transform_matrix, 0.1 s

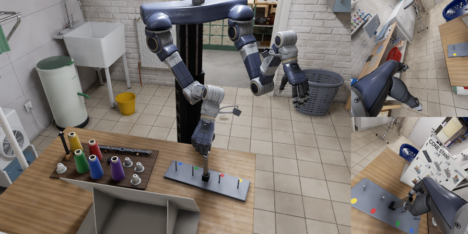R 600 -155 1023, 0 0 -100, 79 -62 0, 4, tips 15 32 124, 16 58 126, 7 45 63, -10 43 56, -22 42 51. L 514 234 1163, 0 0 -100, -100 0 0, 96, tips 15 12 123, 21 -106 124, 4 -106 125, -13 -107 122, -28 -104 102. Base. Camera 1337 -452 1756, -80 19 -57, 26 96 -4
right matrix: 0.617 0.787 0.004 0.600 0.787 -0.617 -0.001 -0.155 0.002 0.004 -1.000 1.023; gripper: 0.004; thumb: 0.015 0.032 0.124; index: 0.016 0.058 0.126; middle: 0.007 0.045 0.063; ring: -0.010 0.043 0.056; little: -0.022 0.042 0.051
left matrix: 0.000 -1.000 -0.002 0.514 -1.000 0.000 -0.001 0.234 0.001 0.002 -1.000 1.163; gripper: 0.096; thumb: 0.015 0.012 0.123; index: 0.021 -0.106 0.124; middle: 0.004 -0.106 0.125; ring: -0.013 -0.107 0.122; little: -0.028 -0.104 0.102
base: 0.000 0.000 0.000

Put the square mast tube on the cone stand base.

right matrix: 0.617 0.787 0.005 0.601 0.787 -0.617 0.000 -0.155 0.003 0.004 -1.000 1.020; gripper: 0.000; thumb: 0.017 0.043 0.121; index: 0.018 0.046 0.122; little: -0.021 0.042 0.051
